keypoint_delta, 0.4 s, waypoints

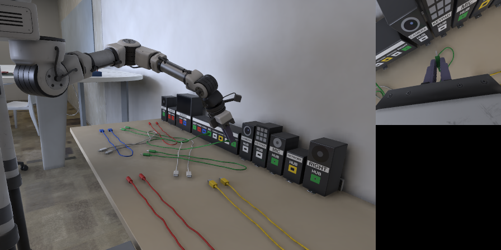R 171 269 854, 48 86 15, 30 0 -95, 10. Base. Camera 380, 1 25 97, 100 -4 0

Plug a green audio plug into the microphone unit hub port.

R573522404487498517490498540 B500500500
